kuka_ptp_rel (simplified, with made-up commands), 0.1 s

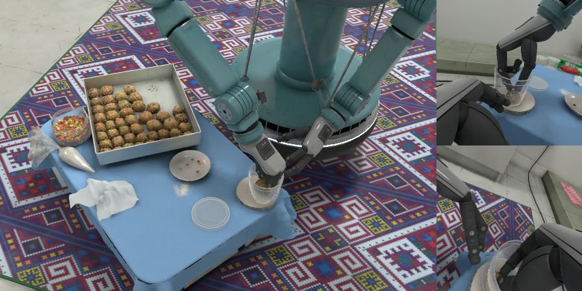R joints 54 16 -89 64 41 -26 5, 423 -30 52, -18 -9 -98, 49 85 -17, 0, tips 15 39 124, 16 56 125, 6 44 71. L joints 12 0 -36 42 5 30 51, 325 -9 38, 12 -76 -64, -99 -16 0, 95, tips 15 8 124, 21 -102 125, 4 -102 126. Torso joints 24. Camera 1102 39 851, -67 -18 -72, -28 96 2

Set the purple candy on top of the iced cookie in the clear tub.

R: PTP_REL {A1 0.45, A2 -0.22, A3 -0.43, A4 -0.56, A5 1.64, A6 -0.04, A7 -0.80}
L: GRIP(95.2)
